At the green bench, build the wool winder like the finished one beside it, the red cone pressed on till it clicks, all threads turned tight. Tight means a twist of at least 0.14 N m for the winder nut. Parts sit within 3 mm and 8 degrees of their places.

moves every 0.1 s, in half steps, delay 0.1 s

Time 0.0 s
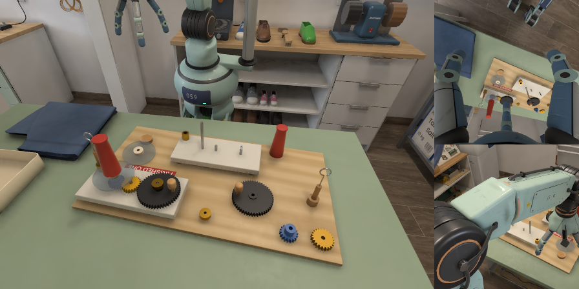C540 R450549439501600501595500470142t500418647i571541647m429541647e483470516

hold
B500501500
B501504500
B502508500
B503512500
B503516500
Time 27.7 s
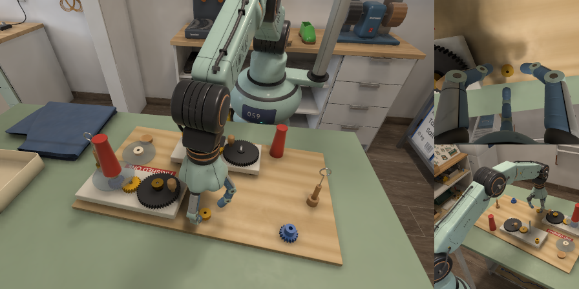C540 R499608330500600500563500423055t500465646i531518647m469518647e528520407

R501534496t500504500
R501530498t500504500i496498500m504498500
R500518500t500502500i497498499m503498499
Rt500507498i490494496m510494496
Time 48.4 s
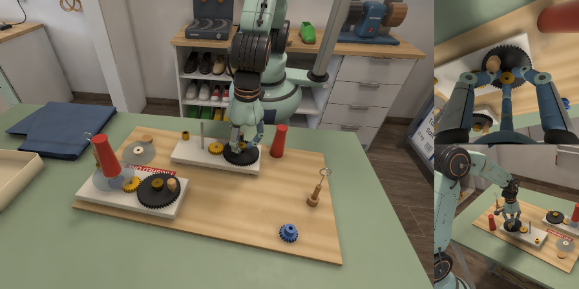C540 R523603376501600500537500407022t500482646i517509647m483510646e541484438

R500500497500618500500
R500500500498616499500t500508497i487496495m510493495
R500500500498618499500t500510496i486495494m512492494
R498500499500620500500t500509496i487496494m511493494
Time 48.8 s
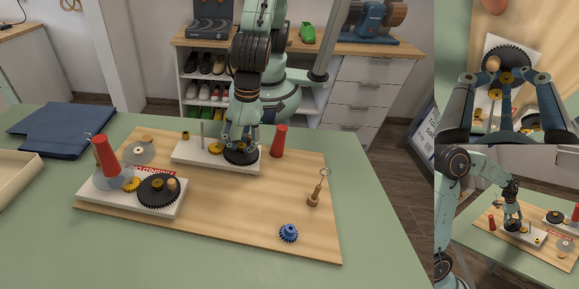C540 R523603376501600500452500412022t500481646i517509647m483509646e541484438

R498500499500618500500t500508496i489497495m509494495
R500500500498616499500i488496495m510493495
R500500500498620499500t500510496i487495494m512492494
R498500499500620500500t500511495i485494493m514491493
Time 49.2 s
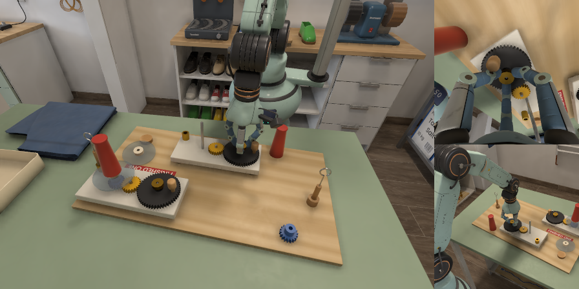C540 R523603376501600499402501481022t500481646i516509647m483509646e541484438

R498500499500618500500
R500500500500618500500i486494493m514492493
R500500500500618500500
R498500499498616499500
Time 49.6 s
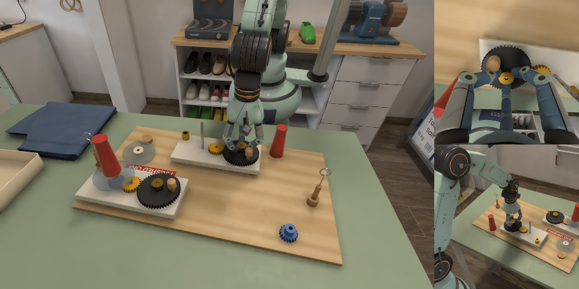C540 R523603376500600500417500556022t500481646i516509646m483509646e541484438

R498500499498618499500t500508497i490496496m510494495
R498500499500616500500i489495495m511493495
R500500497501578498500t500510496i488495494m513492494
R501500498500532500500i486493493m514491492
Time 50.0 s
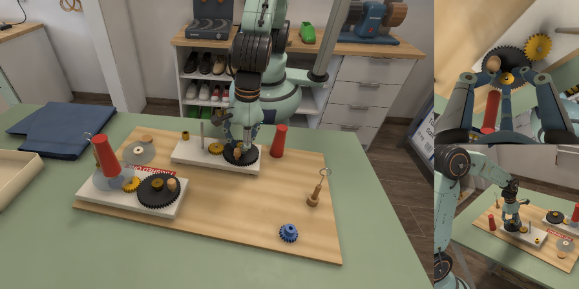C540 R523603376500600500489500599022t500481646i516509647m482510647e541484438

R500500500
Rt500508496i488493494m513492493
Rt500506497i492496496m508494496
Rt500502499i496498499m504498499
Rt500499500i500501500m499500500
R498500499500498500500t500498500i502501500m498501500
